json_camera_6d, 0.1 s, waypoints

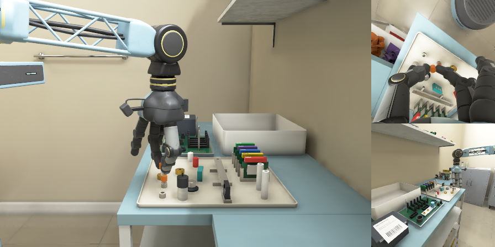R -56 93 743, -3 97 24, -50 -22 84, 10, tips 0 -18 175, 30 106 171, 0 15 178, -30 104 171. Camera 321, 0 -98 -20
{"arm": {"position": [-0.056, 0.093, 0.743], "rotation": [-0.866, 0.099, -0.491, -0.500, -0.220, 0.837], "gripper": 0.010, "thumb": [0.000, -0.018, 0.175], "index": [0.030, 0.106, 0.171], "middle": [0.000, 0.015, 0.178], "ring": [-0.030, 0.104, 0.171]}}

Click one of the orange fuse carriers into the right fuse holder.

{"arm": {"position": [-0.056, 0.056, 0.827], "rotation": [-0.865, 0.103, -0.491, -0.501, -0.229, 0.835], "gripper": 0.000, "thumb": [0.000, -0.007, 0.171], "index": [0.030, 0.098, 0.175], "middle": [0.000, -0.004, 0.169], "ring": [-0.030, 0.095, 0.175]}}
